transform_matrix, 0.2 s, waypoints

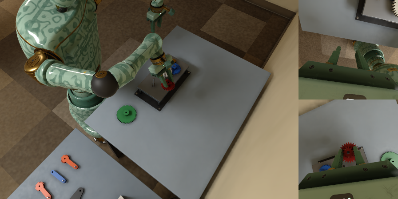R 580 -70 987, 46 -25 -85, -49 -87 0, 32. L 434 270 986, 0 0 -100, -41 -91 0, 46. Base. Camera 633 -598 1803, -13 45 -88, 97 26 -1
right matrix: 0.743 -0.488 0.458 0.580 -0.418 -0.873 -0.253 -0.070 0.523 -0.004 -0.852 0.987; gripper: 0.032
left matrix: 0.912 -0.411 -0.003 0.434 -0.411 -0.912 0.003 0.270 -0.004 -0.001 -1.000 0.986; gripper: 0.046
base: 0.000 0.000 0.000

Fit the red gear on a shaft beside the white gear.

right matrix: 0.731 -0.514 0.449 0.561 -0.444 -0.858 -0.259 -0.024 0.518 -0.010 -0.855 0.985; gripper: 0.000
left matrix: 0.912 -0.411 -0.002 0.434 -0.411 -0.912 0.002 0.270 -0.003 -0.001 -1.000 0.986
